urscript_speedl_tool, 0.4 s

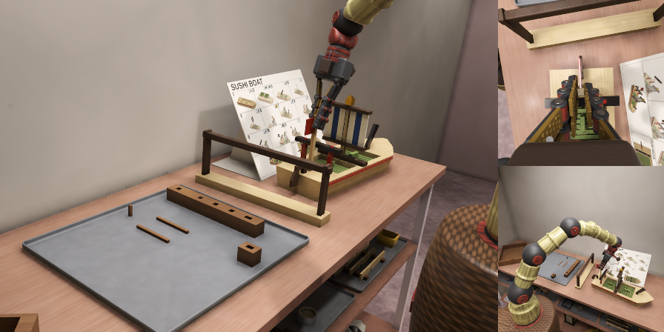R 212 358 1335, -22 95 -24, -74 0 67, 8. Camera 562, 3 35 94, 100 -8 0

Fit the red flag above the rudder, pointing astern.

speedl(in_tool([-0.006, -0.001, 0.024, 0.03, 0.00, 0.01]), a=5)
rq_move(255)
